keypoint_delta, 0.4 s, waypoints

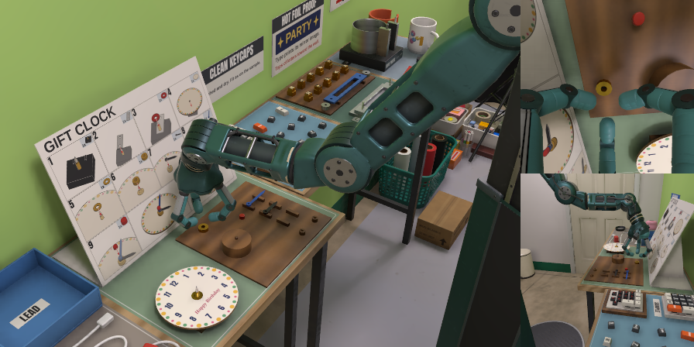R -123 817 960, 0 100 -1, 33 -1 -94, 29, tips 0 -22 136, 20 11 137, -20 11 137. Base. Camera 852, 0 59 81, 100 0 0

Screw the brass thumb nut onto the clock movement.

R501504506497500506500501498t500500500i500500500m500500500 B500500500
